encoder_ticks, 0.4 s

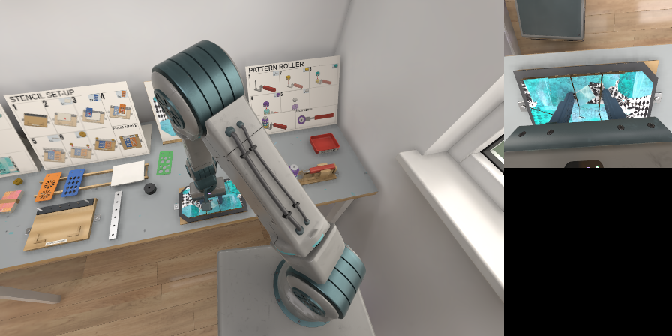R joints -44 39 -7 125 17 16 15, 374 250 833, 0 1 -100, -13 99 1, 49. Torso joints 563. Base. Camera -4 143 1564, 58 -6 -82, -10 -99 0
1543,2497,1969,3471,2241,2231,2222,49,563,0,0,2048

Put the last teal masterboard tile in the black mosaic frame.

1513,2408,1922,3461,2210,2334,2244,83,563,0,0,2048
